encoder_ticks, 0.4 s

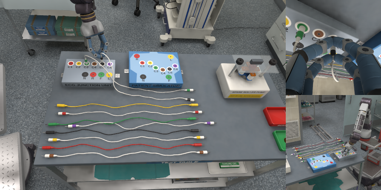R joints -22 32 106 -32 50 32, 801 97 92, 9 -40 -91, 98 21 0, 0, tips 18 -6 146, 18 5 146, -18 8 147, -18 -9 147. Torso joints 417. Base. Camera 705 -570 767, 25 49 -84, 93 -35 8
1803,2412,3258,1687,2622,2413,0,18,-6,146,18,5,146,-18,8,147,-18,-9,147,417,0,0,2048

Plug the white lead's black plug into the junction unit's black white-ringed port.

1803,2418,3260,1684,2615,2419,0,18,2,142,18,-7,140,-18,-8,140,-18,6,140,417,0,0,2048
